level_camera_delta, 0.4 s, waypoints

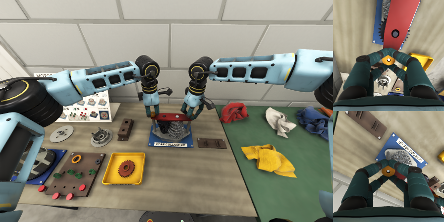R 115 383 359, 0 100 0, -82 0 -57, 0, tips 19 -7 130, 19 6 129, -19 7 130, -19 -7 129. L -65 381 367, 0 100 0, 20 0 -98, 0, tips 20 3 129, 19 -5 130, -19 -6 130, -19 7 130. Base. Head -2 45. Camera 561, 0 71 71, 100 0 0

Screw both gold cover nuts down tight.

R500499499500606500500t499508497i500488494m500486493r500511495 L499500499500606500501t499493497i500514493m500515492r500486493 B500500500
